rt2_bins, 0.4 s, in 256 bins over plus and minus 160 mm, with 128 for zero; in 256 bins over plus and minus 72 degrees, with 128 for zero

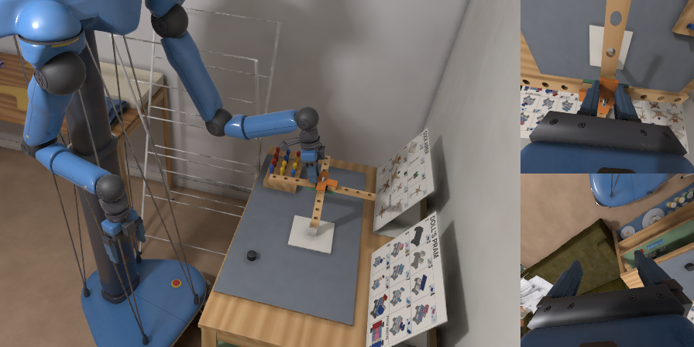R 225 -236 973, 14 -2 -99, 14 99 0, 94. L 608 276 1066, 24 5 -97, -20 98 0, 29. Base. Camera 927 -877 2004, -32 71 -63, 88 46 7

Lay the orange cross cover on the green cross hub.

0 128 128 128 128 128 128 0 128 128 128 128 128 128 144 128 128 128
